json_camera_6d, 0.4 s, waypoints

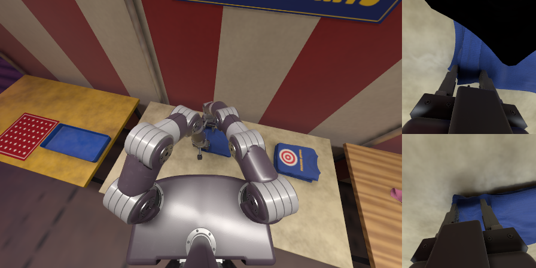R 56 -37 1046, 4 50 86, 96 21 -17, 50. L 12 85 976, 11 30 95, 97 20 -17, 50. Base. Head 0 60. Camera 912, 0 -50 -87
{"right": {"position": [0.056, -0.037, 1.046], "rotation": [0.271, -0.837, 0.476, 0.962, 0.213, -0.172], "gripper": 0.050}, "left": {"position": [0.012, 0.085, 0.976], "rotation": [0.239, -0.934, 0.265, 0.965, 0.198, -0.172], "gripper": 0.050}, "base": [0.000, 0.000, 0.000], "head": [0.001, 1.049]}

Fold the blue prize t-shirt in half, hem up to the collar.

{"right": {"position": [0.057, -0.043, 1.035], "rotation": [0.270, -0.836, 0.478, 0.962, 0.210, -0.177], "gripper": 0.050}, "left": {"position": [0.013, 0.079, 0.964], "rotation": [0.241, -0.933, 0.267, 0.965, 0.199, -0.172], "gripper": 0.050}, "base": [0.000, 0.000, 0.000], "head": [0.002, 1.049]}
